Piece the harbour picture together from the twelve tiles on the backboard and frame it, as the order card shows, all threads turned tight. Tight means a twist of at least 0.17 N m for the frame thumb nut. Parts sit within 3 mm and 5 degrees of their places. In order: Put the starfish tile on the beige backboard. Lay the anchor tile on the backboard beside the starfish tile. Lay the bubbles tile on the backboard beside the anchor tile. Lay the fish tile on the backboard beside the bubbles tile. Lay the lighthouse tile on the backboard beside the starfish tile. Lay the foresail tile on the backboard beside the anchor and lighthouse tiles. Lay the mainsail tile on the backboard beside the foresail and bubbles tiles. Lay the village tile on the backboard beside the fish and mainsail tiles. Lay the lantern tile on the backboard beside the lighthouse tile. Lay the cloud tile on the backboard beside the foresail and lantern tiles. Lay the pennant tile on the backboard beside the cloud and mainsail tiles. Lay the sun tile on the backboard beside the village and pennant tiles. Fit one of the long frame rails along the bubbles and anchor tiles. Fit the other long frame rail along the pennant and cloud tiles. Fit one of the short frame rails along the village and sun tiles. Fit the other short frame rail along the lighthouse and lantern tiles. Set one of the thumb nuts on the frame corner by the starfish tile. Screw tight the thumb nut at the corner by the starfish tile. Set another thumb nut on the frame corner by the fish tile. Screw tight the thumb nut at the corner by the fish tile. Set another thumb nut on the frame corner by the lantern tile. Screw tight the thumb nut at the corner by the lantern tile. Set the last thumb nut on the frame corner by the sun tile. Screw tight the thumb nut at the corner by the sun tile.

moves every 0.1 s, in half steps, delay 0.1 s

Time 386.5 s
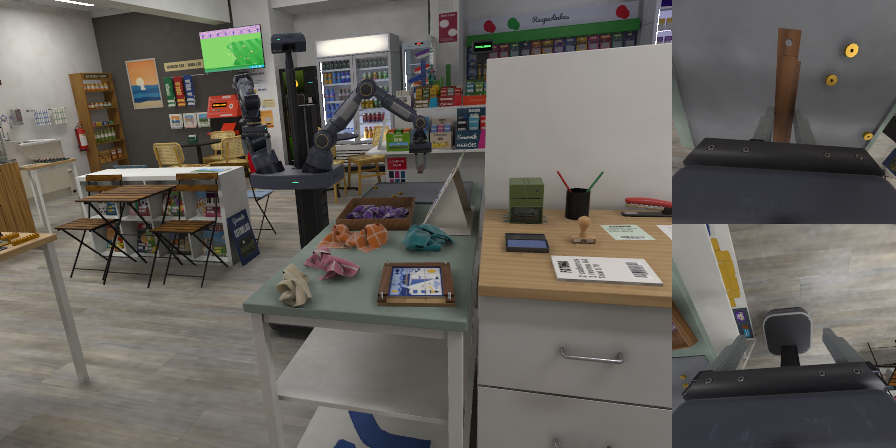C517 R402576792500600500405500531110e382495864 L600617845500600500403500523027e536512852

hold
hold
B502500500
B506501500
B512501500
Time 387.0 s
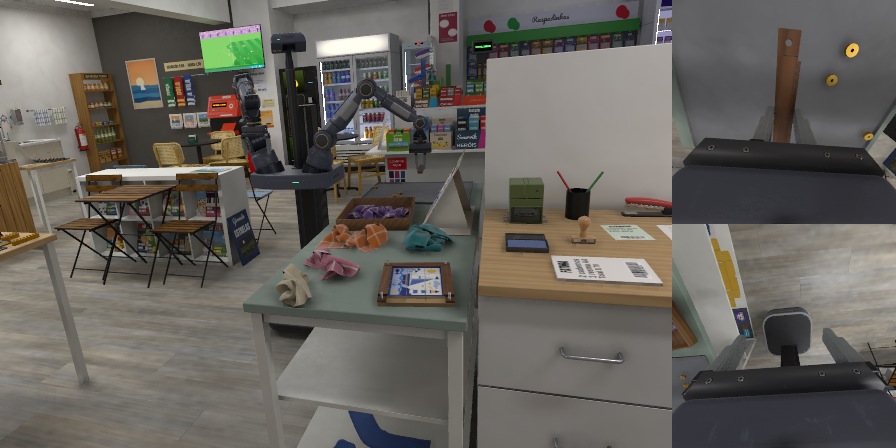C517 R402576792500600500405500531110e382495864 L600617845500600500403500523027e536512851

B517501500
B521501500
B525502500
B529502500
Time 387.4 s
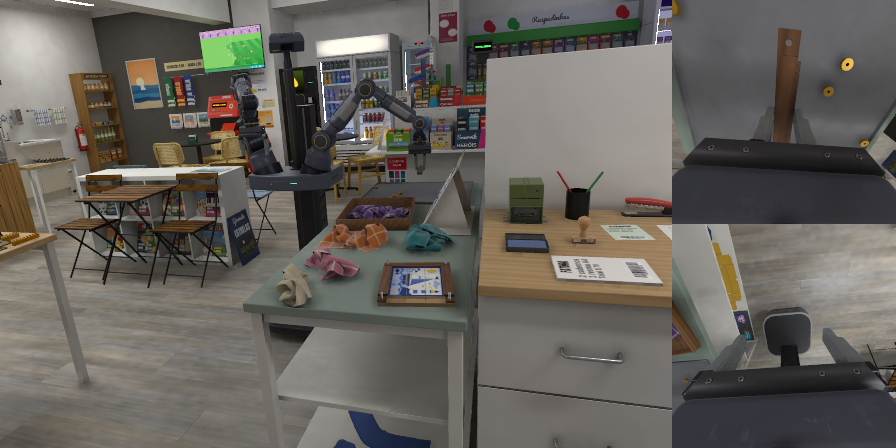C517 R400576783500600500405500531110e380495855 L597617836500600500403500523027e534512842

L499498502 B534503500
B539503500
B542503500
B546503500
